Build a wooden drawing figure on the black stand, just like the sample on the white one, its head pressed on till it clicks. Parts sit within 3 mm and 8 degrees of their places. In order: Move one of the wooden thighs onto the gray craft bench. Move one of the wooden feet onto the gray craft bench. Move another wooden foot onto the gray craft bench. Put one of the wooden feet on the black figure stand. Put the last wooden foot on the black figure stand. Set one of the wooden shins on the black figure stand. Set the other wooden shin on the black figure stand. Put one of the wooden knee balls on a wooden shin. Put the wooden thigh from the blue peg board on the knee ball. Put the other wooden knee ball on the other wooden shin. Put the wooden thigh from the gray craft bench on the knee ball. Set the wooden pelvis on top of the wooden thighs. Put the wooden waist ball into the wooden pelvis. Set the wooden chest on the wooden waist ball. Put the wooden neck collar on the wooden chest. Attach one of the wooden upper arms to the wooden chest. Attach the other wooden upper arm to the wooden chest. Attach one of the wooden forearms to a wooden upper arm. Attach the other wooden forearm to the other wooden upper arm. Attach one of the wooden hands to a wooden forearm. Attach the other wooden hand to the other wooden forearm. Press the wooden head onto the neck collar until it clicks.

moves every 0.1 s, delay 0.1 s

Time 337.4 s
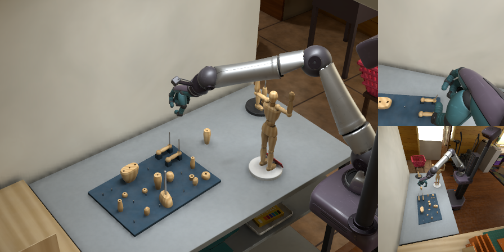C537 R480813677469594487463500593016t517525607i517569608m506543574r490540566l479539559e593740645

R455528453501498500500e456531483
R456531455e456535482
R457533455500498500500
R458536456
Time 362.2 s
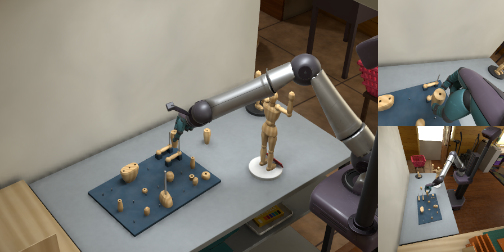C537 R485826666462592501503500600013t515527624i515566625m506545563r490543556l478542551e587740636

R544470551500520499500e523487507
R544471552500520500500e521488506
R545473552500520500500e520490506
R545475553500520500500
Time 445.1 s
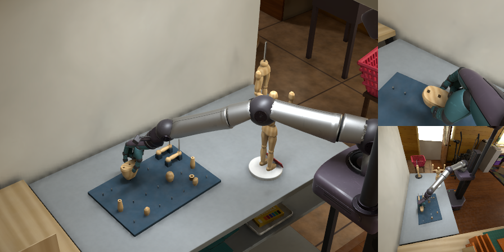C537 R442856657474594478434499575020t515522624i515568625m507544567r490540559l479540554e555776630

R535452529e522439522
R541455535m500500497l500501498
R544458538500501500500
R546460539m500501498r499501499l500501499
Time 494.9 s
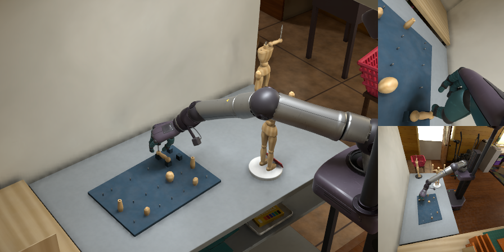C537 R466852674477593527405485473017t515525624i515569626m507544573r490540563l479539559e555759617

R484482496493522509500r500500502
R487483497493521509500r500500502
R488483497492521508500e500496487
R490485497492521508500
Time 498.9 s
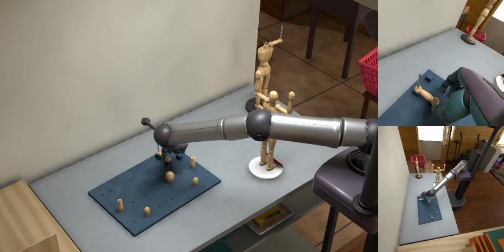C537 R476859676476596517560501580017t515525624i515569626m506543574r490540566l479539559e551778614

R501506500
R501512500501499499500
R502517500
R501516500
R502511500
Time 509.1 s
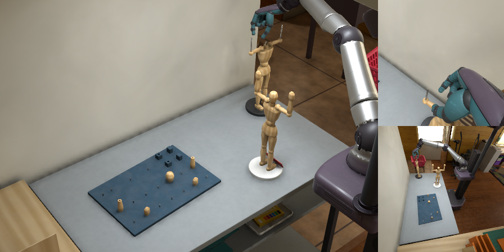C537 R564779763475593474423497564016t515525624i515569626m507542571r490541563l478539558e628739678

R455483446500498500500m499501502
R454490445l501500501
R454497445
R454501444500499500500
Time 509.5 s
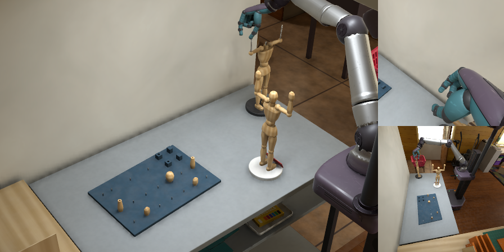C537 R549772747476593473422497562016t515525624i515569626m506543573r490540566l478539559e626724667

R454505444499498500500m500500501
R454507445
R455510445
R455512446500499500500
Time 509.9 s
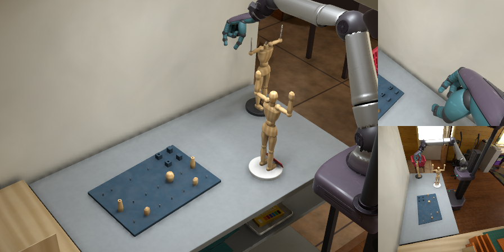C537 R533773728476593472421498561016t515525624i515569626m506543574r490540566l479539560e622716658

R456513446500498500500
R455515446
R456517447
R456518447500499500500
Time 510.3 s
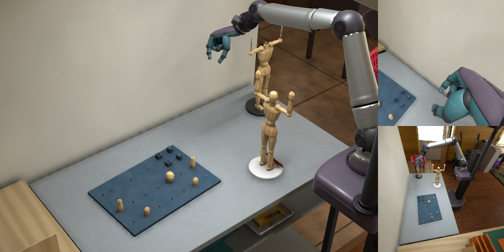C537 R518777711477593472420498560016t515525624i515569626m506543574r490540566l479539560e617712652

R457519447500499500500
R457521448500499500500
R457523448500498500500
R457523448
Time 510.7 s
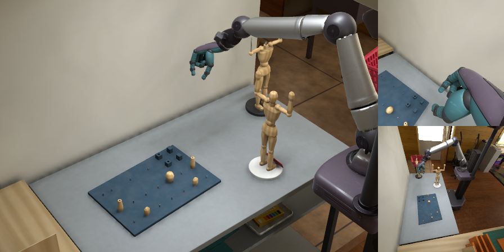C537 R503784694478593471419499559016t515525624i515569626m506543574r490540566l479539560e609712647

R458525449
R458526449500499500500
R458527449500499500500
R458527449
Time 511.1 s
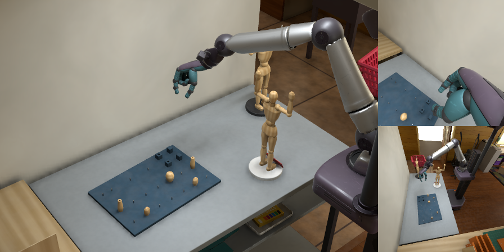C537 R488793677478593471418499557016t515525624i515569626m506543574r490540566l479539560e598714642

R459529450500499500500
R460530451500498501500
R460531452
R460533452
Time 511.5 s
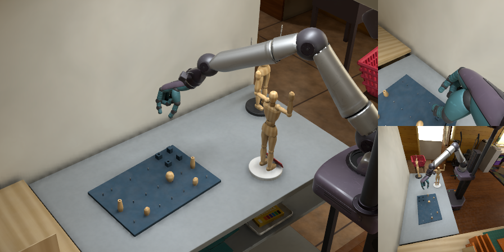C537 R473802660479593470417499556016t515525624i515569626m506543574r490540566l479539560e586720636

R461534452500499500500
R461535452
R462537454500499500500
R463539455
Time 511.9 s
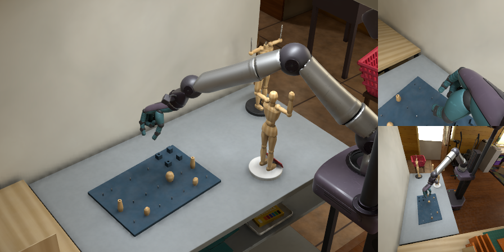C537 R460814644480593469416500555016t515525624i515569626m506543574r490540566l479539560e573729628

R464542456499498501500
R465544457
R467547460
R470550463500499500500
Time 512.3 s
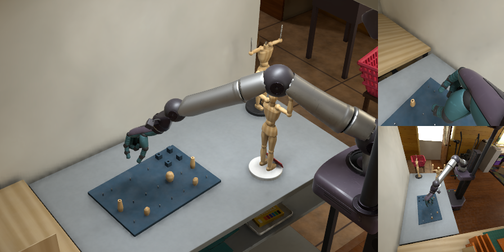C537 R447828630480593468415500553016t515525624i515569626m506543574r490540566l479539560e561743620

R475554467
R480556474
R487549483
R494539491500500501500
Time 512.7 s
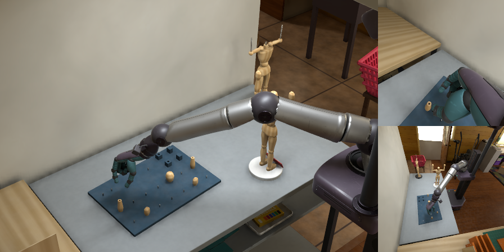C537 R437846619481593468415501552016t515525624i515569626m506543574r490540566l479539560e553763613

R499523496
hold
hold
hold
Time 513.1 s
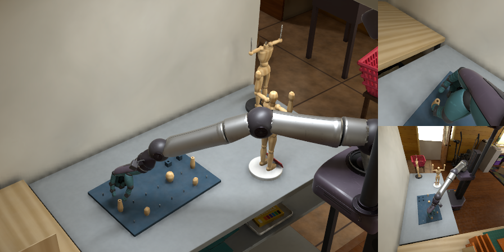C537 R435856616481593468415500552016t515525624i515569626m506543574r490540566l479539560e551774612

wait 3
R503499502
hold
hold
R502498500
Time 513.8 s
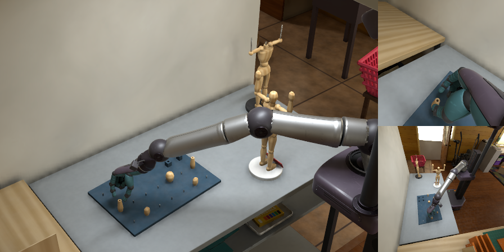C537 R435856617481593468415500552016t515525624i515569626m506543574r490540566l479539560e551774612

hold
hold
R501505500
R501511501
R501518501
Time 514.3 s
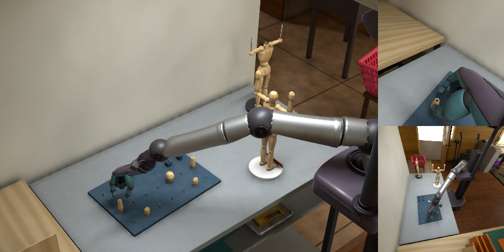C537 R435857617480593468415500552016t515525624i515569626m506543574r490540566l479539560e551774612

R501520501
R501520500
R502518500
R502511500
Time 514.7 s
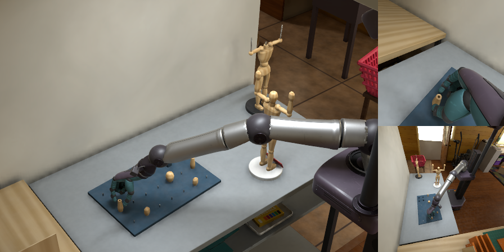C537 R435864617481593468415500552016t515525624i515569626m506543574r490540566l479539560e551780612

R502505500
hold
hold
hold
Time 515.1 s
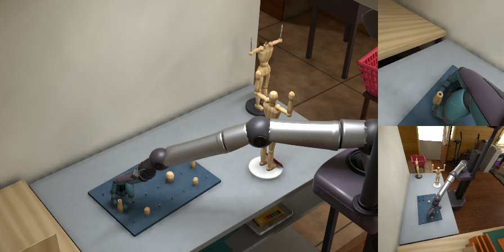C537 R435866617481593468415500552016t515525624i515569626m506543574r490540566l479539560e551783612

Rt500504500i500493500
hold
Rt500504500i500493499
Rt500504500i501493499
Rt500504500i501494500
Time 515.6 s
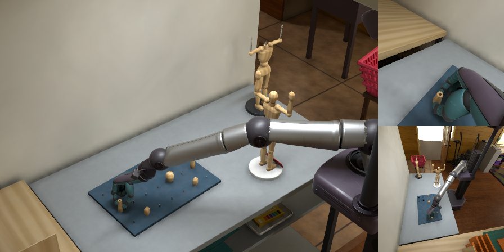C537 R435866617481593468415500552008t515529624i515561625m506543574r490540566l479539560e551783612

Rt501500500i500499500
Rt501504498i501496498m500500499r500500499l500500499
Rt501509497i501492496m500500497r500500497l500500497
Rt501511497i502490497
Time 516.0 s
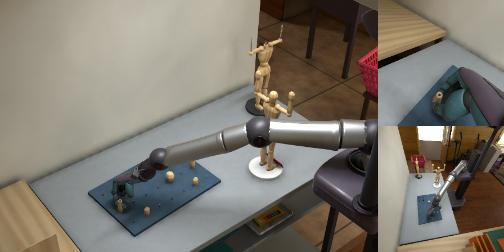C537 R435866617481593468415500552006t515530624i516559625m506543574r490540565l479539559e551783612

Ri501491497m500500497r500500497l501501497
R502496499m500500497r500500497
R502487499i501490497m500500497l501501498
R502474500m500500497r500500497l500500498
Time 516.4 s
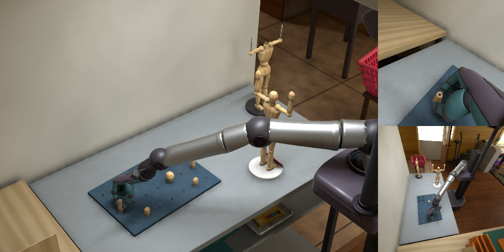C537 R435866617481593468415500552005t515531624i516559625m506544570r490540561l479540555e551783612

R505457503500501500500
R508443508500502500500m500500497r500501497l500500498
R515436516500504500500
R521435522501506500500m500500497r500501498l500501498
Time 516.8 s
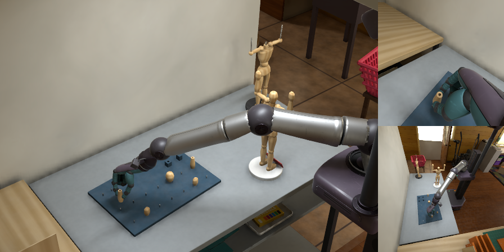C537 R436852618480593468415500553005t515531624i516559625m506544566r490541558l478540553e552771612

R527438529501507500500
R531441534501507500500m500501498r500501499l500501499
R535445539500507499500
R537449542500507499500
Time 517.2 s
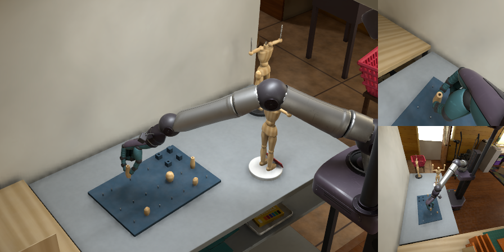C537 R445832628477593471420499560006t515531624i516559625m506544564r490542557l478541551e558749613

R539453544500507499500m500501499r500501499
R540456545500506499500
R541458546501506499500
R542460547501507500500
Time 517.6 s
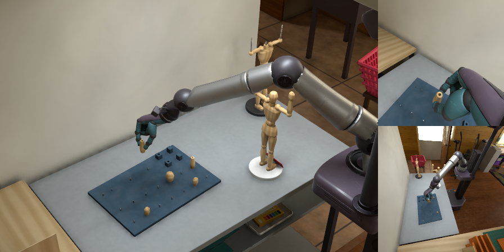C537 R457817643475593473425500566006t515531624i516559625m506546563r490543556l478541551e568732618

R543463548500507500500
R544465549500507500500
R544467551500507499500
R545468551501507499500
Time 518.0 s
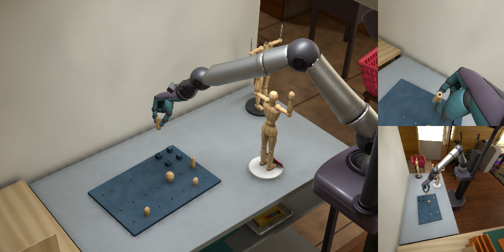C537 R471805659473593475431499572006t515531624i516559625m506546563r490543556l478541551e579720623

R545469551501507499500
R546470551500506500500
R546472551500506500500
R546473552500507500500
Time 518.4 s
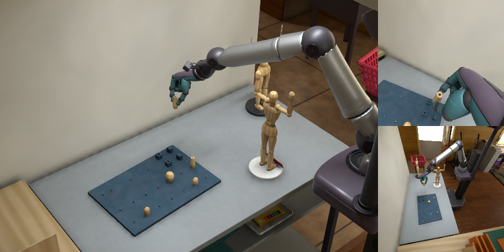C537 R486795676472593478436499577006t515531624i516559625m506546563r490543556l478541551e590713627

R546474553501507499500
R546475553500507499500
R547476553500507499500
R547477553500507500500
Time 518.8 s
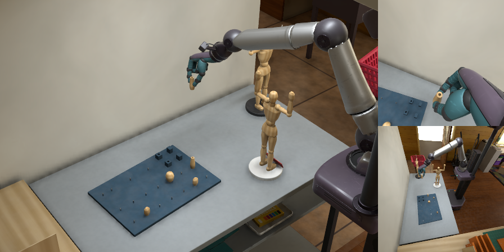C537 R501787693471594480443499582006t515531624i516559625m506546563r490543556l478541551e599709632

R548478553501507500500
R548479554501507500500
R548480554501507499500
R547481554500507499500
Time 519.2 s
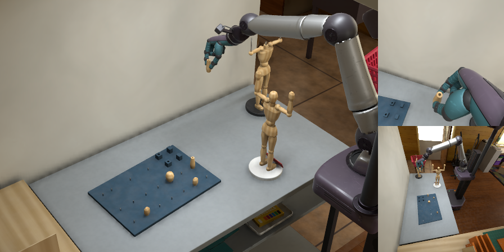C537 R516780711469594483450499586006t515531624i516559625m506546563r490543556l478541551e607707636

R547482554500506499500
R548483554500506500500
R548484554500507500500
R549485554501507500500
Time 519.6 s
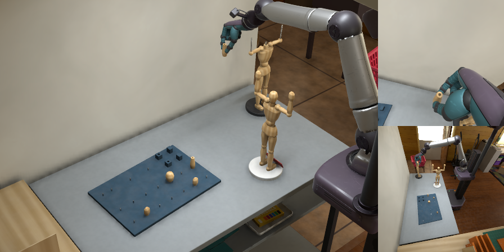C537 R531774729469594485456499590006t515531624i516559625m506546563r490543556l478541551e612708642

R548488555501507500500
R548489555501507500500
R547493553500506500500
R543497549
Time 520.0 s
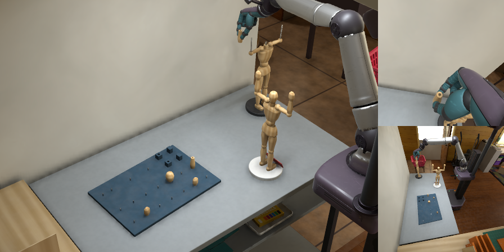C537 R547770748468594489463499593006t515531624i516559625m506546563r490543556l478541551e616711649

R533504537500503500500
R522509524
R511509511
hold
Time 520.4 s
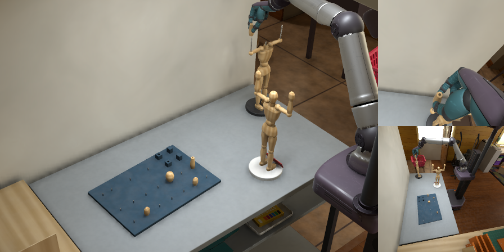C537 R558771760468594489466499594006t515531624i516559625m506546563r490543556l478541551e619716657

hold
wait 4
R500499498
hold
hold
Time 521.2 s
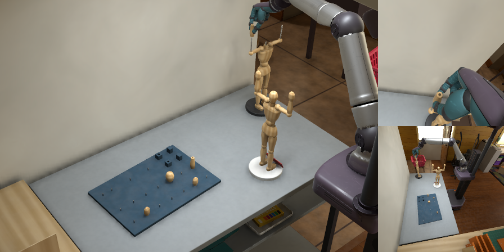C537 R558772761468594490467499594006t515531624i516559625m506546563r490543556l478541551e619717658

R500499498
hold
hold
hold
R501500500
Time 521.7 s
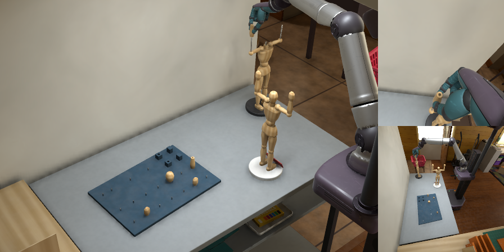C537 R558772760468594490467499594006t515531624i516559625m506546563r490543556l478541551e619717658

R501502501498499501500
R501503501
R501505501
R501504500499500501500
R501505499
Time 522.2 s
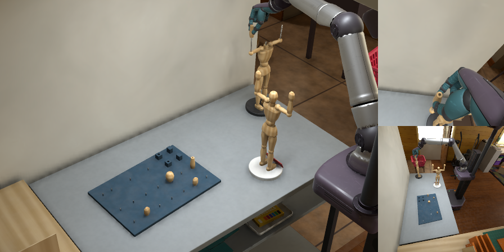C537 R558773761467594488466500594006t515531624i516559625m506546563r490543556l478541551e619718659

R501505499
R501506499
hold
R501503499
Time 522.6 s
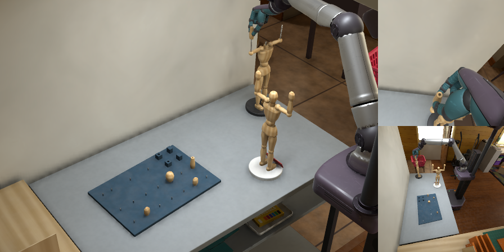C537 R558775761467593487466501594006t515531624i516559625m506546563r490543556l478541551e619718660

hold
R501500499
hold
hold
R501507499
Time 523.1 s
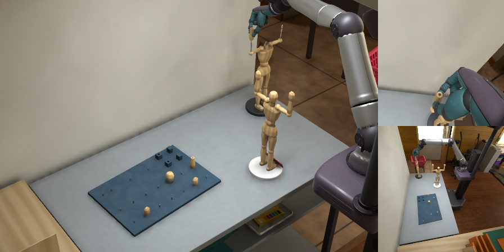C537 R558776761467593487466501594006t515531624i516559625m506546563r490543556l478541551e619718660

R501515500
R501526500
R501532501
R502531500
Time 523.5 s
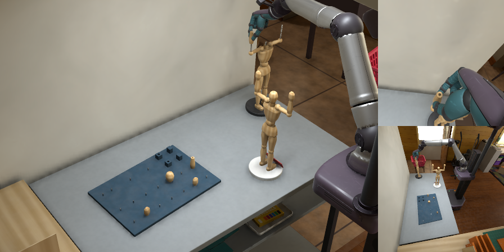C537 R558782761467593487466501594006t515531624i516559625m506546563r490543556l478541551e619719661

R502525500
R501515499
R501507499
hold
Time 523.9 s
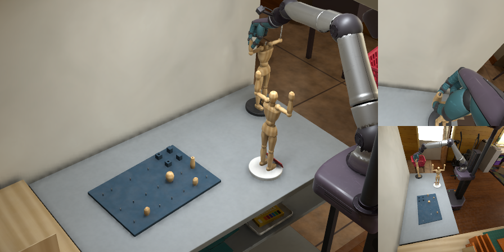C537 R558790761467593487466501594006t515531624i516559625m506546563r490543556l478541551e620721663

hold
hold
Rt500505499i501495498
R501498499t499500500i500499500
Rt500498500i500502500
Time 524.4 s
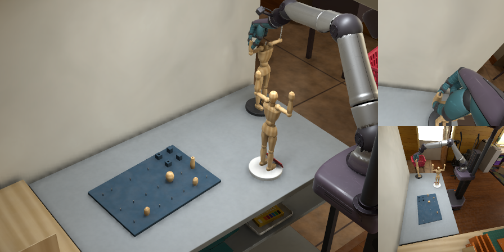C537 R558790761467593487466501594007t515531624i516559625m506546563r490543556l478541551e620721663

R501496499t500496500i499504500
R500488499t500494500i499508500m500500502r500499502l500499501
R498477496t500496500m500498506r500497503l500499504
R491466485t500499500m500499504r500498506l500499503
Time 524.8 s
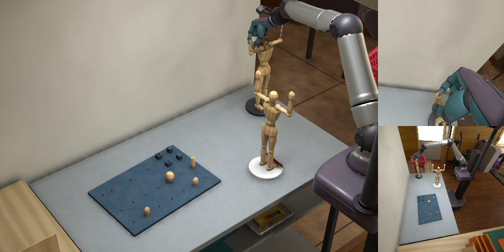C537 R558788761466593487466501594015t515525624i515565625m506545564r490542557l478541552e620721663

R483461471m500499506r500499504l501499505
R473468456m500501504r500500503l500500503
R467480446r500500502l500500503
R463495441m500500502r500500502l500500502
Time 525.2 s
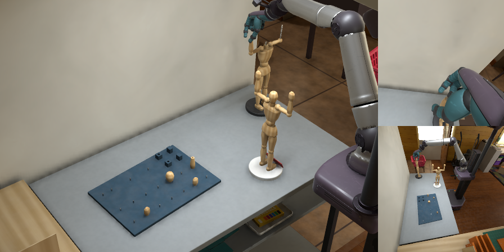C537 R552777752466593487466501594016t515525624i515568626m506544571r490540562l478540557e618715655

R462505439500501500500m500500502r500500502
R461513439r500500502
R462518440m500500502r500500502
R463523441500500501500l501499501
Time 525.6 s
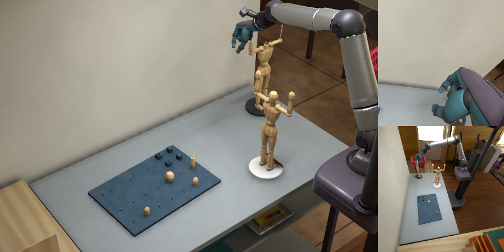C537 R539779732466593488467500594016t515525624i515568626m507544573r490540565l478540559e615707643

R464527442
R465531444
R466534445
R467537447
